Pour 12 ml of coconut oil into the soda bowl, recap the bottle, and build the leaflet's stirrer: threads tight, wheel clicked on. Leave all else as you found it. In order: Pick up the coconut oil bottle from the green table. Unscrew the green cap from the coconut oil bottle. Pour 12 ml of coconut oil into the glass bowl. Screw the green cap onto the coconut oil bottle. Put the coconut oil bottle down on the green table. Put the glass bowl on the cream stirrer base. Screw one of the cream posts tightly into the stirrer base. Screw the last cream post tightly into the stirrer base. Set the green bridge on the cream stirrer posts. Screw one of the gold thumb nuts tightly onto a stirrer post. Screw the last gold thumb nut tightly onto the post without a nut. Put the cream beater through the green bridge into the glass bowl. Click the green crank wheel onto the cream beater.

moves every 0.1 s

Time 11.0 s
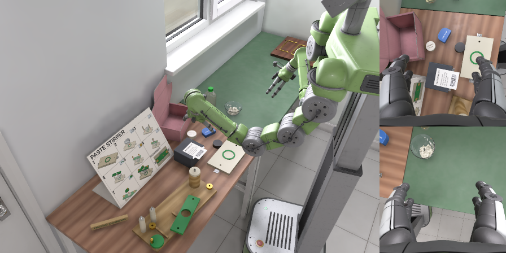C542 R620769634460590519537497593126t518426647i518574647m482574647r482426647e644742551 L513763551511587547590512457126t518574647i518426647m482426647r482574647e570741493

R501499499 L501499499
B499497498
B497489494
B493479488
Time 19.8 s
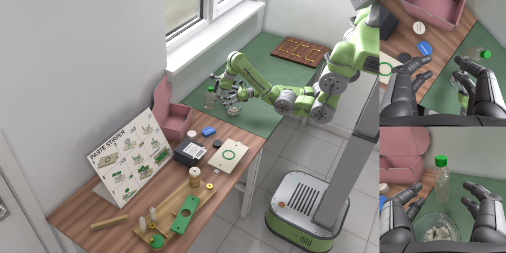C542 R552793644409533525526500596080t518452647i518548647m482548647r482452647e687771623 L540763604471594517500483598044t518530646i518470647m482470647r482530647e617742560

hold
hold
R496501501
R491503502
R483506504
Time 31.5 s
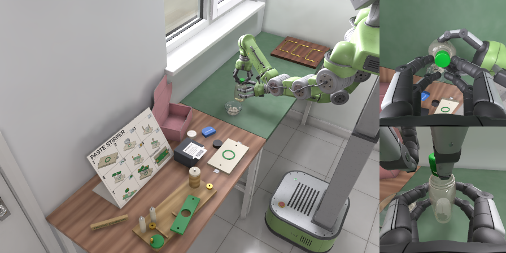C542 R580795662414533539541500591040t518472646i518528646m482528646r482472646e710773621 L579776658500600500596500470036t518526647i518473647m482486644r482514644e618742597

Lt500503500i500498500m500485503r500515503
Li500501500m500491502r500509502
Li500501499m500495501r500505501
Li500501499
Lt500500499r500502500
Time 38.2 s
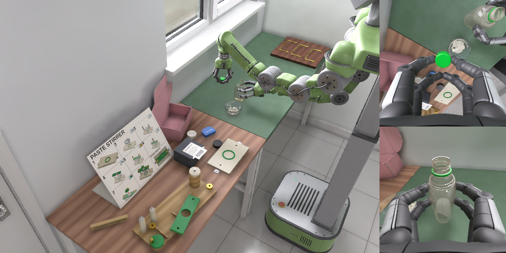C542 R580795662414533539541500591040t518472646i518528646m482528646r482472646e710774621 L548762638501600500600499492024t518521647i518480646m482494642r482507642e601726589

Lt500489496i500515495m500501499r500499499
Lm500501500r500499500
R500499499501500499500 Lt500490497i500514496
R497498499504500497500 Li500514495m500501500r500499500
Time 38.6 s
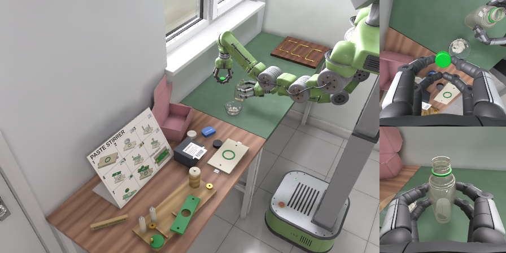C542 R580795662414533539541499591040t518472646i518528646m482528646r482472646e710774621 L548762638500600500600500493025t518521647i518480646m482493643r482507642e601726589

R496496499509500494500
R497496497515500492500t500524492m500462482
R499496495520500490500 Lt500491497i500513496m500499500r500501500
R499497494524500489500 Li500512496
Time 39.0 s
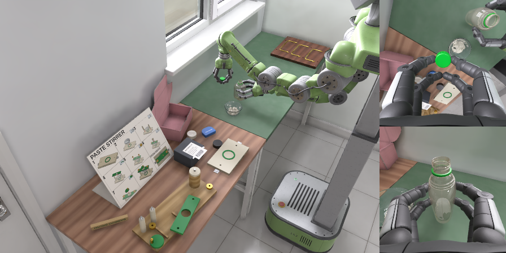C542 R579794661417534544540482590040t518472646i518528646m482528646r482472646e707774621 L548762638500600500600500493025t518521647i518480646m482493643r482507643e601726589

R498497493526500489500 Lt500492497
R498497493526500489500 Lt500491497
R498497493526500489500 Lt500490497i500513496m500501500r500499500
R498497493525500489500 Lt500489496i500515495m500502499r500498499
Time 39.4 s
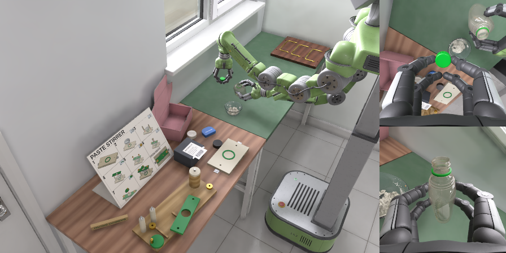C542 R578792659423528557533441573040t518472646i518528646m482528646r482471646e704774621 L548762638500600500600500493025t518521647i518480646m482492643r482508643e601726589

R498497492525500489500
R498498492526500489500
R498501492526500489500 Li500514495
R497502493526500489500
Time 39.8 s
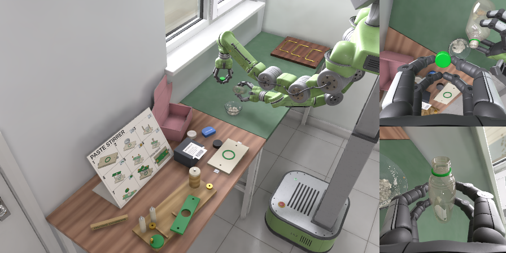C542 R577791656426517566521414546040t518472646i518528646m482528646r482471646e700774620 L548762638500600500600500493025t518521646i518480646m482493642r482507642e601726589

R497504493525500489500
R498504493524500489500 Li500515495
R498504493522500490500
R499503494519500492500
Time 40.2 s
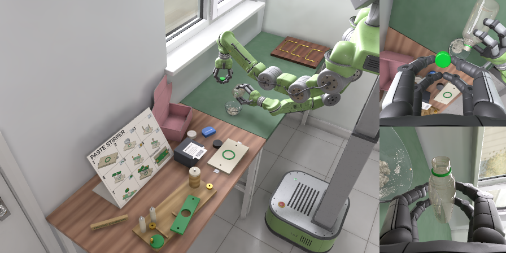C542 R575793653428505570507401514040t518472646i518528646m482528646r482471646e696774619 L548762638500600500600500493025t518521646i518480646m482493642r482507642e601726589

R499502496516500493500t500529489i500460482m500460482r500540482
R500499498513500495500
R500498498511500495500
R500497498509500496500
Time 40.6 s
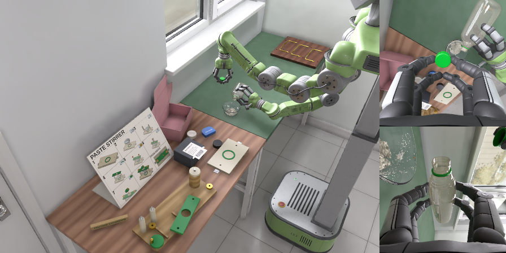C542 R575793652428497570498400494040t518472646i518528646m482528646r482472646e694774619 L548762638500600500600500493025t518521646i518480646m482493642r482507642e601726589

R501498498508500497500
R501498499507500497500
R501499499505500498500
hold
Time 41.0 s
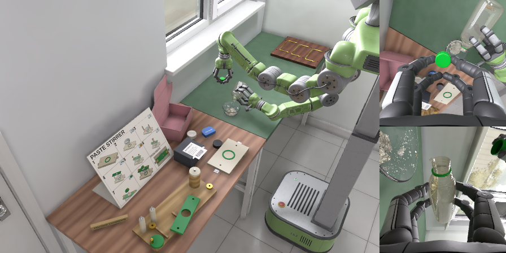C542 R575792652428494569494401485040t518472646i518528646m482528646r482472646e693774619 L548762638500600500600500493025t518521646i518480646m482493642r482507642e601726589

hold
hold
hold
hold
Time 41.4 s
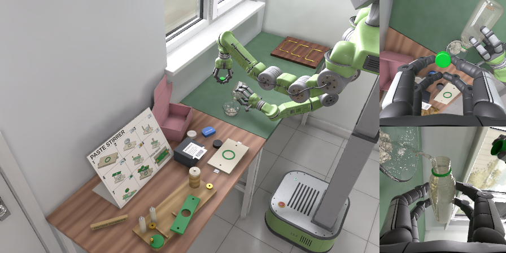C542 R575793652428493569494402484040t518472646i518528646m482528646r482472646e693774619 L548762638500600500600500493025t518521646i518480646m482493642r482507642e601726589

hold
hold
hold
R501499500498500501500
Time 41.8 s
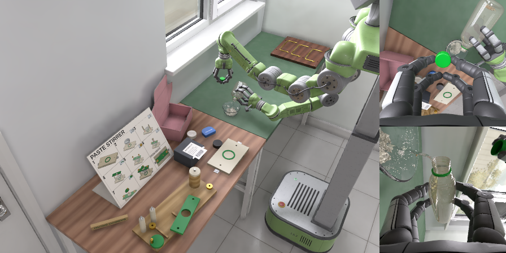C542 R575793652428493569494402484040t518472646i518528646m482528646r482472646e693774619 L548762638500600500600500493025t518521646i518480646m482493642r482507642e601726589

R501500501495500502500
R501500501491500504500
R502500502487500506500
R502499502484500507500
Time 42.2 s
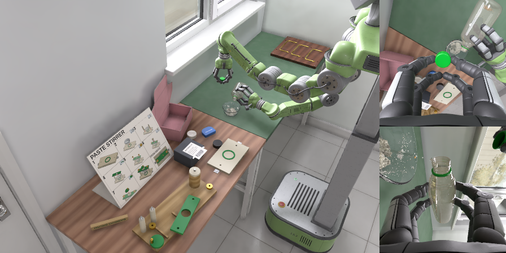C542 R575793652428497570498400493040t518472646i518528646m482528646r482472646e694774619 L548762638500600500600500493025t518521646i518480646m482493642r482507642e601726589

R503498504482500508500
R503496505480500509500
R504496506478500510500
R503494505477500510500
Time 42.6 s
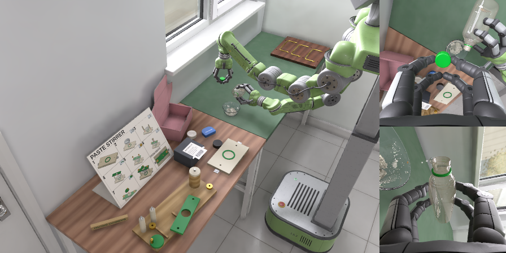C542 R576793654428507569509402520040t518472646i518528646m482528646r482472646e697774620 L548762638500600500600500493025t518521646i518480646m482493642r482507642e601726589

R504495506476500511500
R504495507475500511500
R504497507474500511500
R504498507474500512500
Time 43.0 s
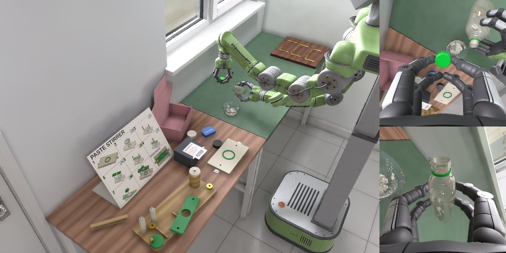C542 R577792657426519564523418552040t518472646i518528646m482528646r482472646e701774621 L548762638500600500600500493025t518521646i518480646m482493642r482507642e601726589

R504501506475500512500
R504501506475500511500
R504502506474500511500
R504502506474500511500
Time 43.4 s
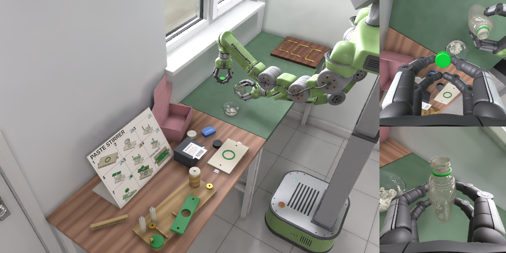C542 R578793659421530554536452580040t518472646i518528646m482528646r482472646e705774621 L548762638500600500600500493025t518521646i518480646m482493642r482507642e601726589

R504502506475500511500
R503501505476500511500
R503502504478500510500
R502501503482500508500
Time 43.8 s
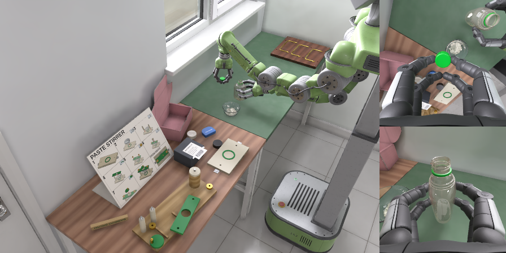C542 R579794661417534544540484590040t518472646i518528646m482528646r482472646e708774621 L548762638500600500600500493025t518521646i518480646m482493642r482507642e601726589

R502501502488500505500
R501500501494500503500
R501500500
hold
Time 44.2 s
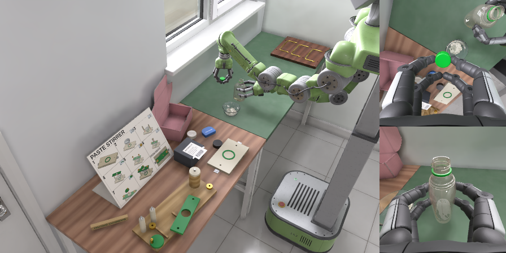C542 R579794662414534538541500591040t518472646i518528646m482528646r482472646e709773621 L548762638500600500600500493025t518521646i518480646m482493642r482507642e601726589

hold
hold
R501499497503500498500
R501498495507500497500
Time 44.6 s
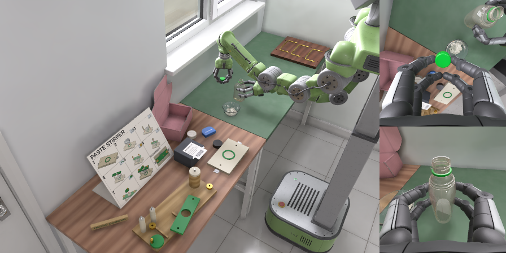C542 R579794662414535538541500591040t518472646i518528646m482528646r482472646e709773621 L548762638500600500600500493025t518521646i518480646m482493642r482507642e601726589

R500497494513500494500
R499497494519500492500
R497497493523500490500
R497497491525500489500
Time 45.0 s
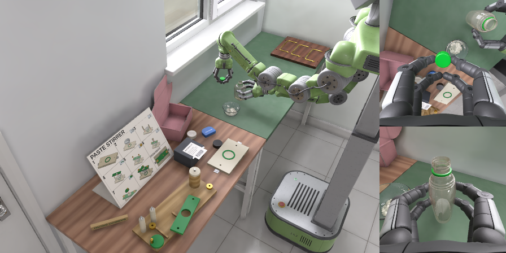C542 R579794660418533547539472588040t518472646i518528646m482528646r482472646e707774621 L548762638500600500600500493025t518521646i518480646m482493642r482507642e601726589

R497496490526500489500
R497497491526500489500
R497496491525500489500
R497496492525500489500
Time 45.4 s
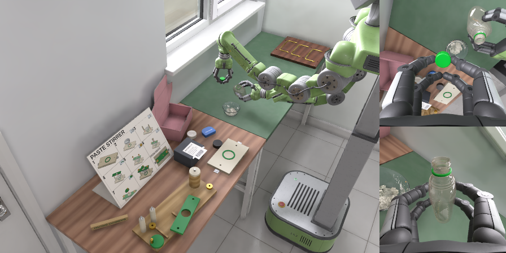C542 R577792657423528557533441573040t518472646i518528646m482528646r482472646e703774621 L548762638500600500600500493025t518521646i518480646m482493642r482507642e601726589

R498495492526500489500
R498496492526500489500
R497496492526500489500
R498498493525500489500
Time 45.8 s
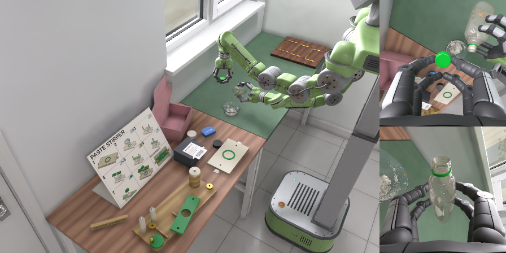C542 R576790654426517566521414546040t518472646i518528646m482528646r482472646e699774620 L548762638500600500600500493025t518521646i518480646m482493642r482507642e601726589

R498499493525500489500
R498500493524500489500
R498500494522500490500
R499499495518500492500
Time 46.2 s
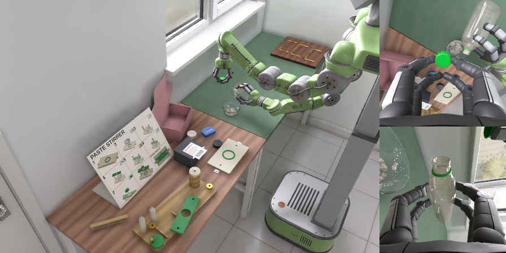C542 R575790651428503570505401510040t518472646i518528646m482528646r482472646e695774619 L548762638500600500600500493025t518521646i518480646m482493642r482507642e601726589

R500500496515500494500
R500500498512500495500
R500500499510500496500
R501500499508500496500
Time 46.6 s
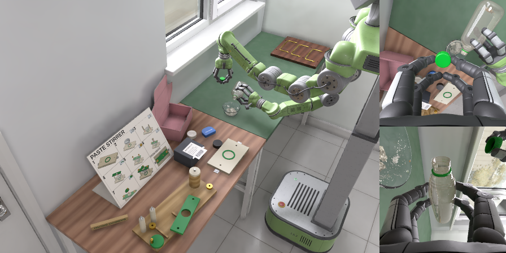C542 R574790650428497570497400492040t518472646i518528646m482528646r482472646e694774618 L548762638500600500600500493025t518521646i518480646m482493642r482507642e601726589

R501500498506500497500
R501500499504500498500
hold
hold
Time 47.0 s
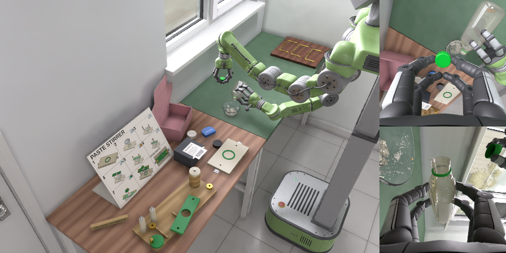C542 R574790650428494569493401485040t518472646i518528646m482528646r482472646e693774618 L548762638500600500600500493025t518521646i518480646m482493642r482507642e601726589

hold
hold
hold
R501499500499500501500
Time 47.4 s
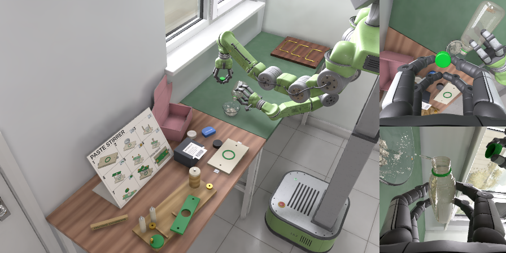C542 R574790650428494569493401485040t518472646i518528646m482528646r482472646e693774618 L548762638500600500600500493025t518521646i518480646m482493642r482507642e601726589

R501498500496500502500
R501498501493500504500
R501498501489500505500
R502499502485500506500
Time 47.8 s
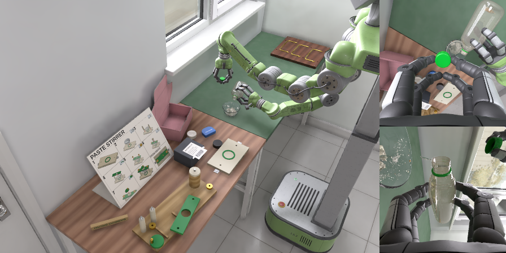C542 R574790650428496570497400492040t518472646i518528646m482528646r482472646e694774619 L548762638500600500600500493025t518521646i518480646m482493642r482507642e601726589

R503498503482500508500
R504499504481500509500
R503498505479500510500
R503499506477500510500
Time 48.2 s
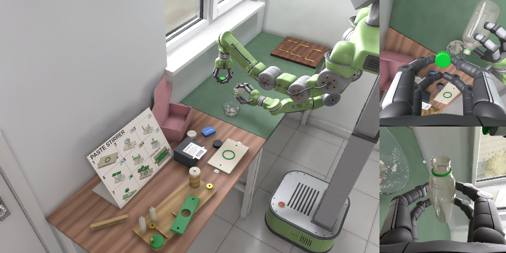C542 R575790652428508569510403521040t518472646i518528646m482528646r482472646e696774619 L548762638500600500600500493025t518521646i518480646m482493642r482507642e601726589

R504499507475500511500
R504500507475500511500
R504502507475500511500
R504503506475500511500
